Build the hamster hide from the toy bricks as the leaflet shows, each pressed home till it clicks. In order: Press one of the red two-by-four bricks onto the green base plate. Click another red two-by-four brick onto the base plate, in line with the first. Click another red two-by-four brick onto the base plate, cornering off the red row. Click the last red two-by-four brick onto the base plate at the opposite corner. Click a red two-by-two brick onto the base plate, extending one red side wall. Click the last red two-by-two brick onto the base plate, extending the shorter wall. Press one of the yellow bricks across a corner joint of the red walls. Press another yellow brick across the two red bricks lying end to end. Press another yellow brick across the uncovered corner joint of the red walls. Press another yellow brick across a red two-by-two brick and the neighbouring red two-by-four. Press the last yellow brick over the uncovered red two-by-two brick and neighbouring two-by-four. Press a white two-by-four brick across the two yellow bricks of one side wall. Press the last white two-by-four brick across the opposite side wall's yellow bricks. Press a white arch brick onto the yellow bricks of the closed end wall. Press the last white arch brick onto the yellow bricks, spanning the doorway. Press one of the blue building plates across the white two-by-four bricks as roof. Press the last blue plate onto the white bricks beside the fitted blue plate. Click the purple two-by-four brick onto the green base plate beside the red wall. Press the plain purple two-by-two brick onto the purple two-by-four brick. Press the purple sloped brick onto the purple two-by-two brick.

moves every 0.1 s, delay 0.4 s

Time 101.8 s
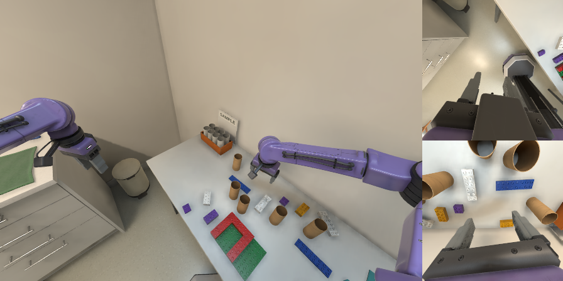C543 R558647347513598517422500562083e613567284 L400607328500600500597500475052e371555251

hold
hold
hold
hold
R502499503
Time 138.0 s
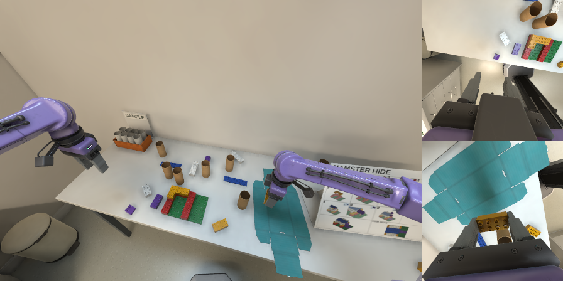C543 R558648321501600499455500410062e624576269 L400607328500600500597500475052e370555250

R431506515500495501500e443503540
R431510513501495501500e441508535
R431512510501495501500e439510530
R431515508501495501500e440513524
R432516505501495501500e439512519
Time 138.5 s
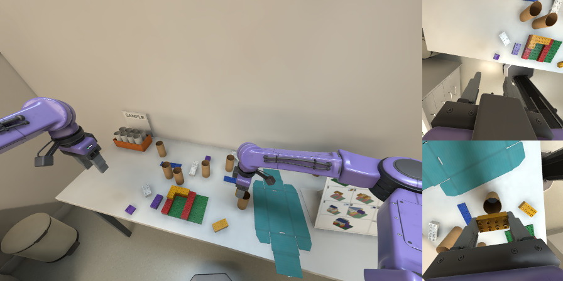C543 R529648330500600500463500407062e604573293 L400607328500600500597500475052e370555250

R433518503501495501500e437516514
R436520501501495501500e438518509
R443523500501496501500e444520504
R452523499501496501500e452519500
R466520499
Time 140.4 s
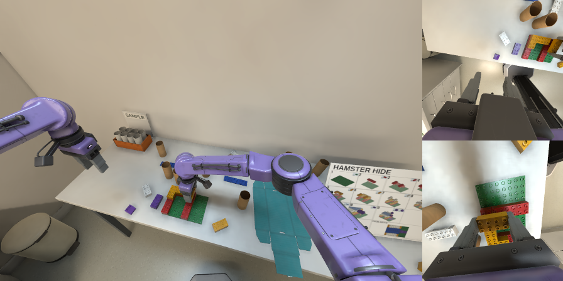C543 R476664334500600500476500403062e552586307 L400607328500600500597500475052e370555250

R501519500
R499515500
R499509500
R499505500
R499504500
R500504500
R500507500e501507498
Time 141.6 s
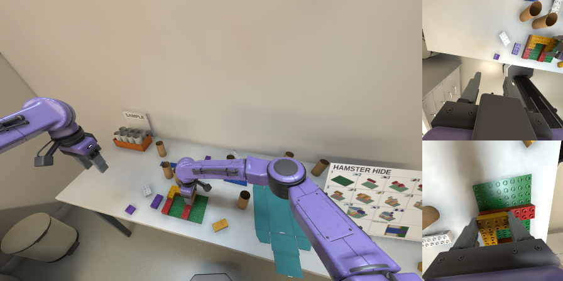C543 R476671334500600500477500403062e551590306 L400607328500600500597500475052e370555250

R501508500
R501502500
R501501500
hold
hold
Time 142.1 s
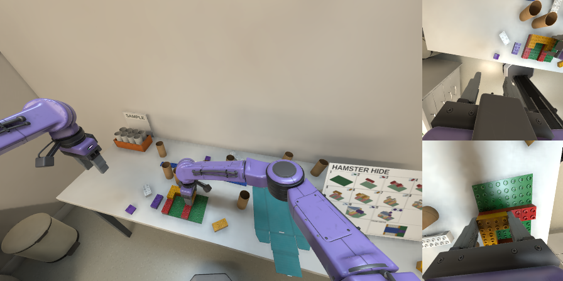C543 R476673335500600501477500403062e550591307 L400607329500600500597500475052e370555251

hold
hold
R500500500500500500521 L503500500
R501499500 L508501500500501500500
R503494500 L517504500500503500500
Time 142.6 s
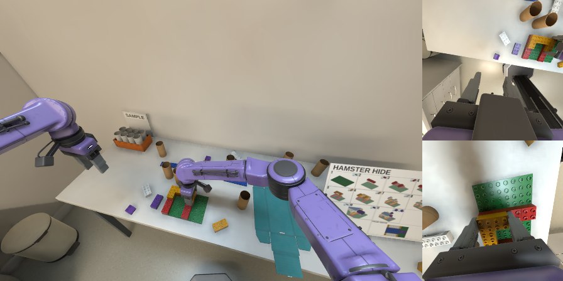C543 R476673334500600501477500403062e551590306 L400607328500600500597500475052e370555250

R506487499e509495502 L525508500500505500500
R514476499e518488504 L534516500500507501500
R523467499e527481505 L539525500500507500500
R536460499e540474504 L543534501500508500500
R545457499e548470501 L543540501501508500500
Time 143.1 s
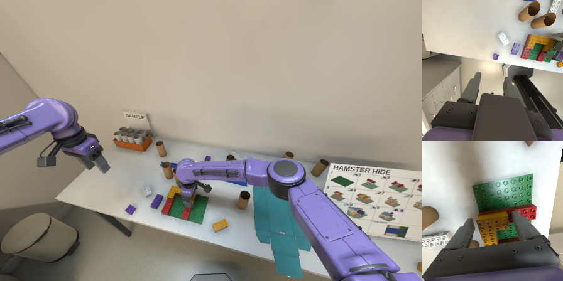C543 R477672334500600501477501403083e551590306 L402608328500600500597500474052e371554251

R554458498e555473497 L542544500501508500500
R559460498e559473491 L541546500501508499500
R562462497e560477486 L538543500500507499500
R563463497e559479481 L533539500500506499500
R563464497e556481477 L524529500501504499500
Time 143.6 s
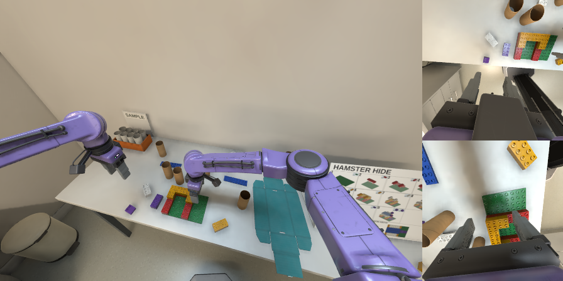C543 R487658334500600501477501403083e564581308 L418618329499600499593500464052e375551258

R563464498e553481473 L516519500501503499500
R563464497e551483469 L508510500
R564464497e550488465
R565465497e546492463 L501501500
R566467498e542494461
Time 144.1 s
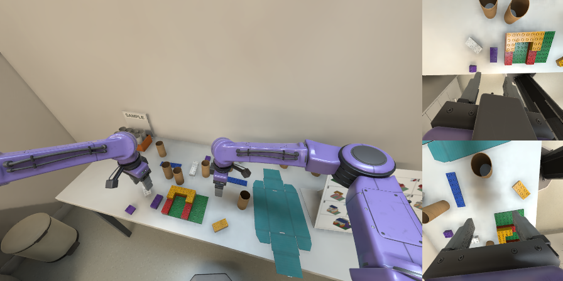C543 R512642332499600501477501403083e589572301 L433636328500600499589500455052e380552270

R566469498e539496459
R566470498499500499500e535497458
R567471497e532500457
R568472497e528503458
R568474497e524505460
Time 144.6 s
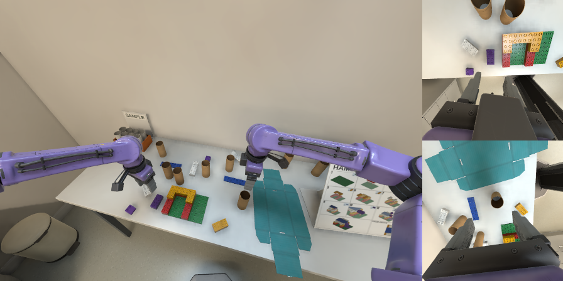C543 R539628331499600501477501403083e610567286 L435639329500600500589500454052e381553272

R568475497e520508463
R563478498
R556480498
R543486499
R529490499
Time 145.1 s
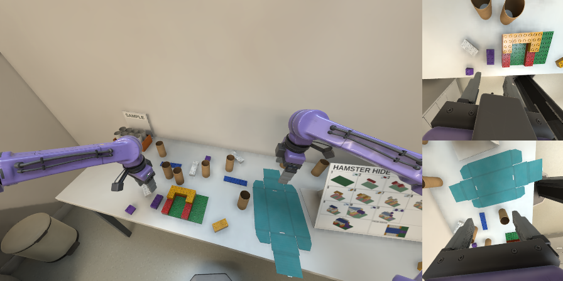C543 R567615330499600501477500403083e624567268 L435638329500600500589500454052e381553271

R516495499
hold
hold
hold
B499500500
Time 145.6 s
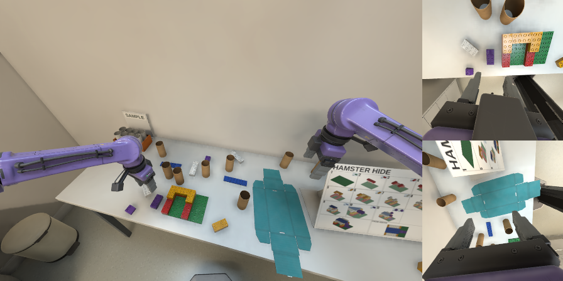C543 R589608329499600500477500403083e629570257 L435638329500600500589500454052e381553272

B490500500
R500500500 B476500500
B464500503
B463499509
B472499510
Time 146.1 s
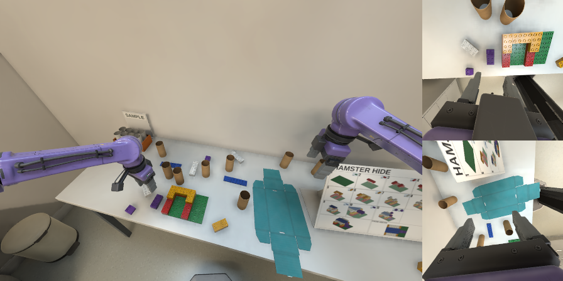C543 R591607329500600500477500403083e629570257 L435638328500600500589500454052e381553271

hold
hold
hold
hold
hold
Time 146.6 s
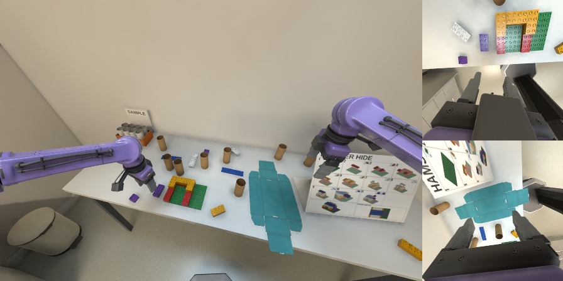C543 R591606330500600501477501403083e629570260 L435638330500600501589500454052e381553276

hold
hold
hold
hold
hold
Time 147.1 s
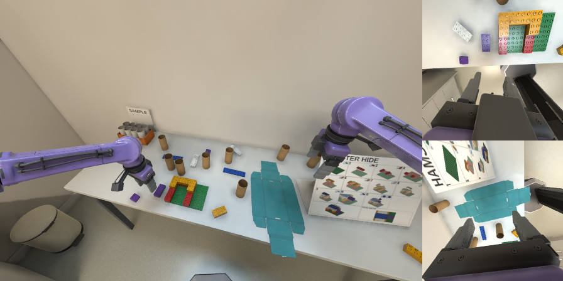C543 R591607329500600500477500403083e629570257 L435638329500600500589500454052e381553272

hold
hold
L504498499500501500500 B500500500
L509497500500502500500
L520494498500505500500
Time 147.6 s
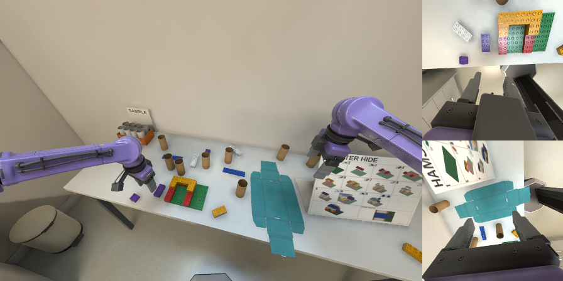C543 R591607329500600500477500403083e629570256 L435638328500600500589500454052e381553271

L530494496500508500500
L542497494500512500500
L551503494500514500500e527494527
L557511494500516500500e532499532
L559518493500516500500e537503535
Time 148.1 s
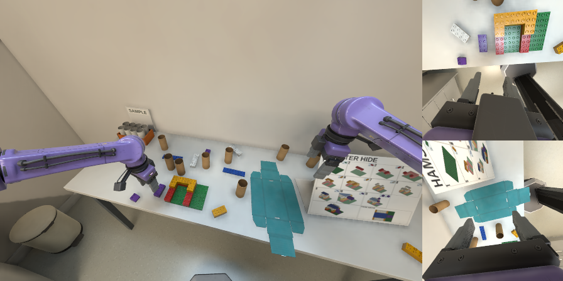C543 R591607329500600500477500403083e629570256 L439637328500600500587500451052e383552272

L559522493500517500500e541506535
L559524492500516499500e545509534
L559526493500516499500e545514532
L558528493500516499500e546516529
L557530493500516499500e548521527
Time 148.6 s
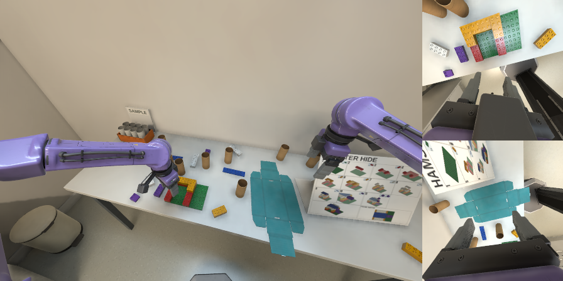C543 R591607329500600500477500403083e629570256 L461641325499600500575500434052e395549284

L556531494501516499500e549522523
L555533494501515499500e549527520
L552535494501514500500e547528516
L546535494500512500500e543529512
L539533495500511499500e537527508
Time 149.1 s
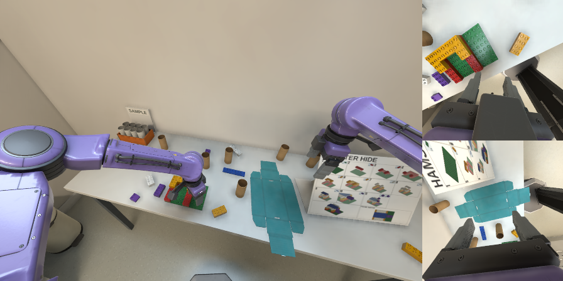C543 R591607329500600500477500403083e629570257 L485652322499600499557500418052e414555297

L528526497500508499500e527523505
L518519499e518518503
L508510500501502500500
hold
hold
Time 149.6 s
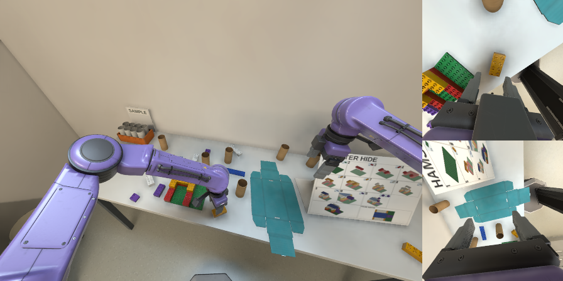C543 R591607329500600500477500403083e629570257 L506666319500600499540500408052e434566304

hold
hold
hold
hold
L500505500
L500510500
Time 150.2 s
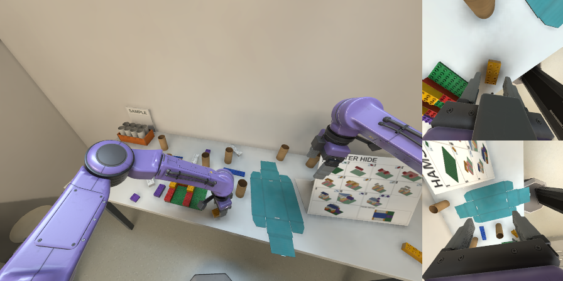C543 R591607329500600500477500403083e629570257 L509670319500600500537500407052e439571305

L500518500
L500521500
L499520501
L499516500
L500509500
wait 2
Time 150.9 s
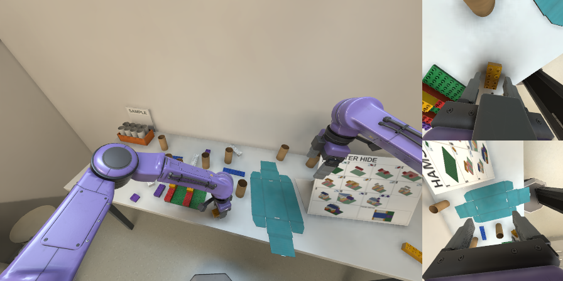C543 R591607329500600500477500403083e629570257 L509676319500600500537500407052e440574305

L500500500500501500500
hold
hold
L499499500500500500469
hold
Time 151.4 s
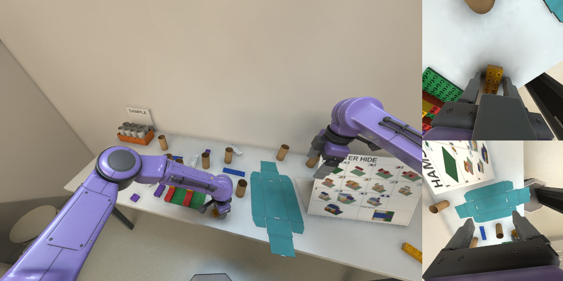C543 R591607329500600500477500403083e629570257 L509679319500600500537500407052e442576305

hold
L500500500
L500500500
L497496501500498500500
L492490502500496500500e489494500
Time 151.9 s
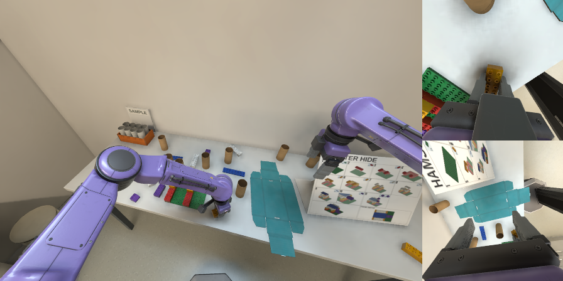C543 R591607329500600500477500403083e629570257 L509679319500600500537500407031e441576305

L482481505500492500500
L472475508500488500500
L459470513500482500500
L449470515500478500500e455473492
L441474518500474500500
L436478518499472500500
L434483520499470500500e451482482
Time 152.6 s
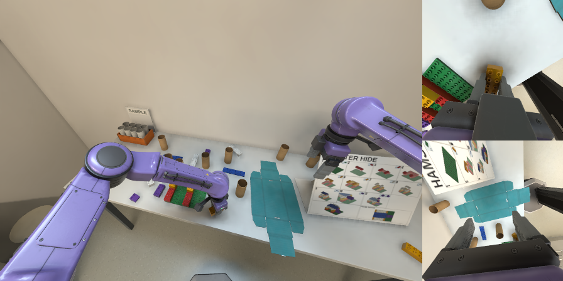C543 R591607329500600500477500403083e629570257 L504674321500600500544500410031e436572305

L433486520499470500500e453486480
L433492520500470501500e457492480
L435497519500471501500
L441504517500474501500
L450508515500478500500
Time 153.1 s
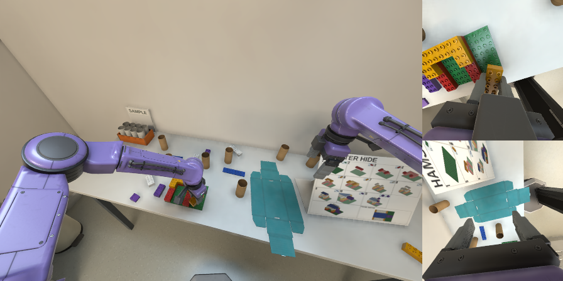C543 R591607329500600500477500403083e629570257 L480663328501600500573500432031e416561300

L464510511500484500500
L476509507500489500500e489506495
L488505504
hold
hold
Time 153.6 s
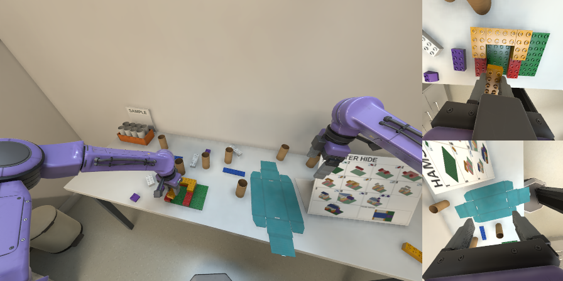C543 R591607329500600500477500403083e629570257 L454662336500600500594500467031e401559292

L500500500
hold
hold
hold
hold
hold
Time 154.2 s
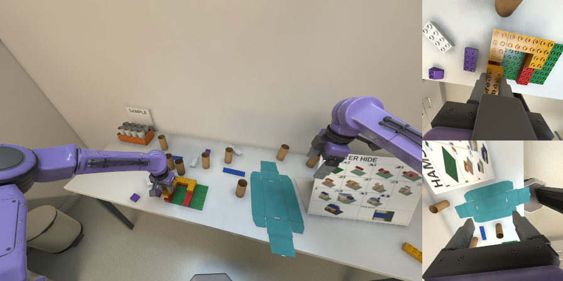C543 R591607329500600500477500403083e629570257 L448664338500600500597500476031e398560291

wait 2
L500509501
L500518502
L500521502
L500515502
L500508502
L500505501500499500500
L500504500
L500504500
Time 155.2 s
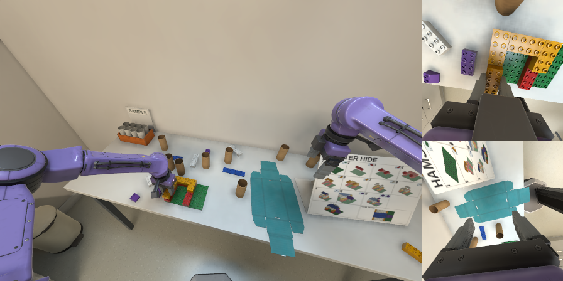C543 R591607329500600500477500403083e629570257 L448670339500600500597500476031e400563293

L500506500
L500509500
L500512500
L500515500500500500500e502509503
L500516500e500511502
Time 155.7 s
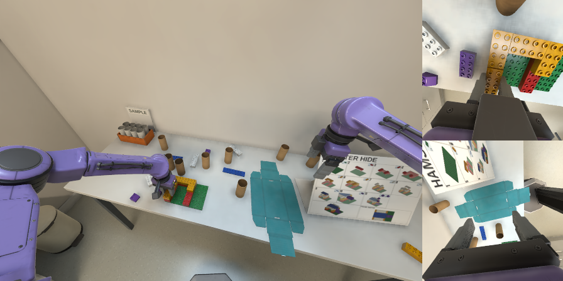C543 R591607329500600500477500403083e629570257 L448672339500600500597500476031e400564294

L500512500
L500508500
L500503499
L500502499
hold
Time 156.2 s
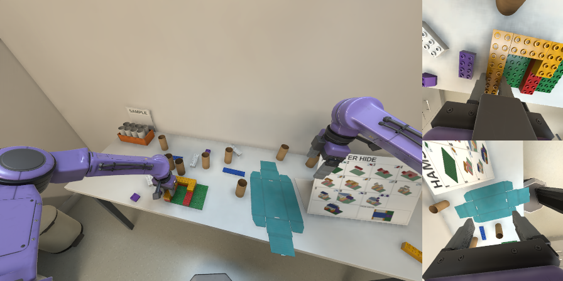C543 R591607329500600500477500403083e629570258 L448673340500600501597501476031e401565295

hold
hold
R504499498500501500468 L500501500499500500521
R508498496500502500500 L500499500
R518498491500504500500 L500493500
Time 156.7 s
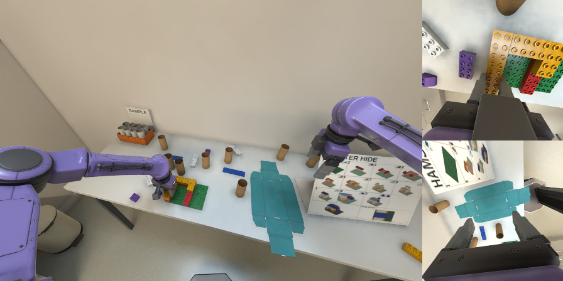C543 R591607329500600500477500403083e629570257 L448672339500600501597500477031e400565294

R528500485500506500500 L499485499
R539507479500509500500 L497472498
R546514475500511500500 L493459498e485479484
R550522473500512500500 L486447497e479475477
R552528473500512500500 L479442495e473475470
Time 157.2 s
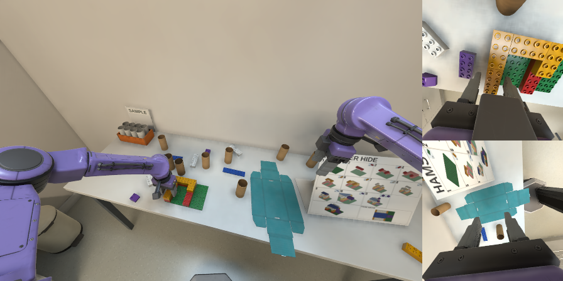C543 R594606327500600500474500403051e630571254 L448672339500600500597500477052e401565293

R552532473499512500500 L469442492500500500500
R553533474499512499500 L461444491
R553533476500512499500 L454447489
R554534477500511499500 L451449489e468493455
R554535478500511500500 L449451488e469499454
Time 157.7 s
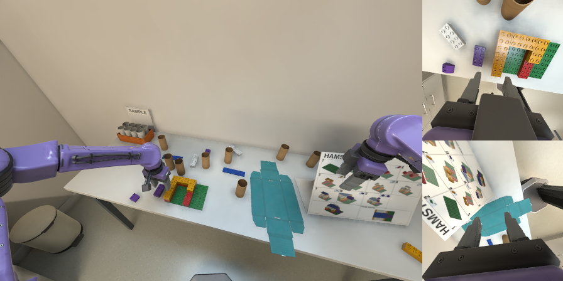C543 R614614317499600501459500409051e633579239 L442653338500600500597500477052e394556287

R554535479500510500500 L449451488e473503456
R554535480500510499500 L449451488e477504458
R554534480500509499500 L450451488e481506462
R555534479500509499500 L453455489
R555534479500509500500 L458460490
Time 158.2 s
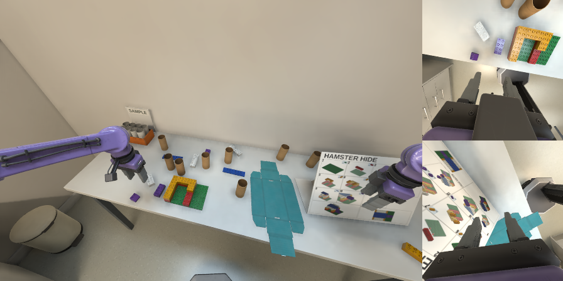C543 R637629307499600500444500417051e632587225 L423630334500600501597500477052e380551268

R555534478500509499500 L468470493
R554533478500508499500 L478480495
R554533476500508499500 L488489498
R553533475501508499500
R552534474501508499500
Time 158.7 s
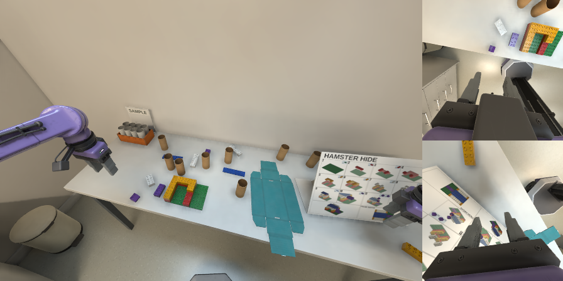C543 R660643298499600500433499426051e630592220 L404611329500600501597500476052e372553252

R550534474501507499500
R544533476500506499500
R537530479500505499500e503500520
R527524485
R518516490500502499500
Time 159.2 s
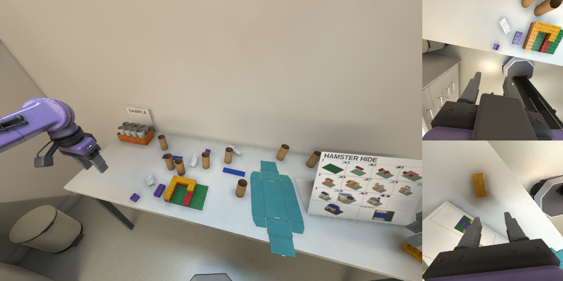C543 R682658286499600500425499434051e630593221 L400607328500600500597500477052e371554249

R510508496
hold
hold
hold
hold
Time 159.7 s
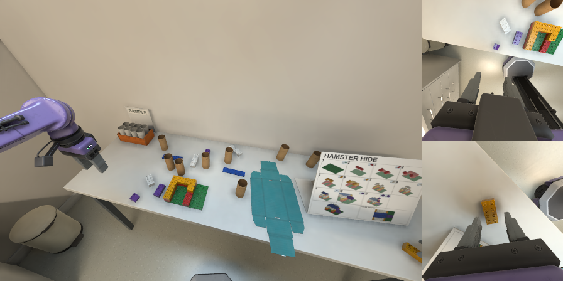C543 R695669278499600500421499439051e631593229 L399607328500600500597500477052e371554249

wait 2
R500505500
R500510500
R501517500
R502521500500499500500
R502520501
R501516500
